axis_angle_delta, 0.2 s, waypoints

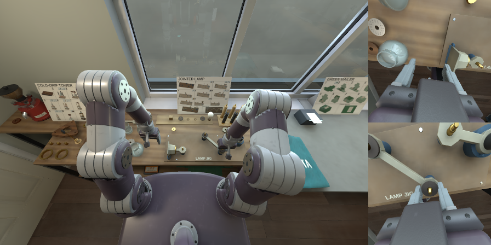R 335 -248 82, 8 -3 -100, 0 -100 3, 40. L 356 187 152, 0 1 -100, -8 -100 -1, 68. Base. Head 0 54. Camera 15 -1 821, 58 0 -81, 0 -100 0

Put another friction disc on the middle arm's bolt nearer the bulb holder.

right position: 0.0 0.0 -0.5; rotation: 0.79 -0.20 -0.58 0.1; gripper: 3.0
left position: 0.0 0.0 0.0
base: 0.0 0.0 0.0
